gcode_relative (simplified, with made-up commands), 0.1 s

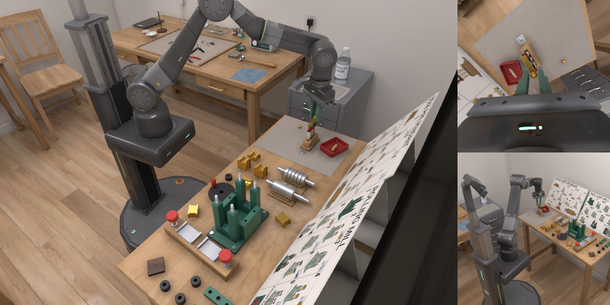R 669 193 118, 0 0 -100, -82 58 0, 19. Base. Camera 900 -751 753, -42 64 -64, 87 49 -7

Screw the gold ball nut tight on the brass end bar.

G91 G1 X0.0 Y0.0 Z0.0 A0.0 B0.0 C12.0 S19.1
